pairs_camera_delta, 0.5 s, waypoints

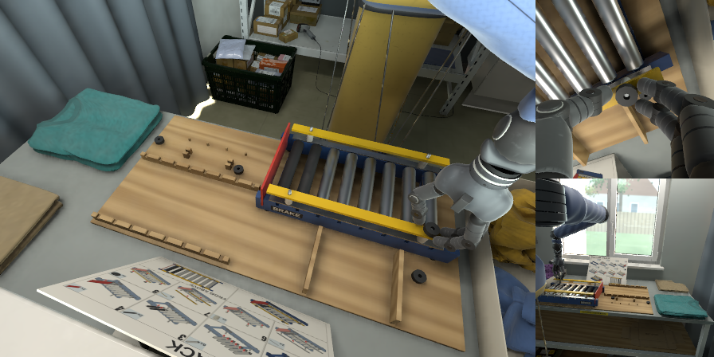R 347 100 570, -1 60 80, 66 61 -44, 31, tips 0 -28 177, 15 25 178, -15 25 178. Base. Camera 653, 0 -59 -81

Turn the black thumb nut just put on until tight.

position x=-1 y=+1 z=-3 rotation rx=+0.4 ry=-30.9 rz=-41.9 grip=-1 thumb thumb_x=+0 thumb_y=+1 thumb_z=+0 index index_x=+0 index_y=+0 index_z=+0 middle middle_x=+0 middle_y=+0 middle_z=+0 | base forward=+0 left=+0 turn_left=+0.0
